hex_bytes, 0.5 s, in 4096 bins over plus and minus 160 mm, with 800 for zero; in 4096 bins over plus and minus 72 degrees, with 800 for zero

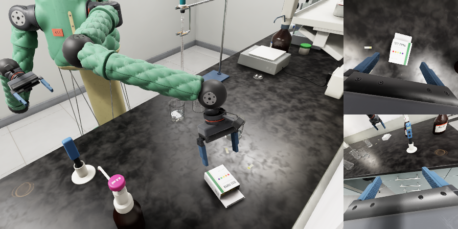R -622 497 802, 74 44 -51, -60 7 -80, 110. L 134 546 470, 15 94 -31, -89 0 -45, 110. Camera 1530, -3 62 79, 100 5 0

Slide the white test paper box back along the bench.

7FF8048038008008000007FF7F97F0800800800000
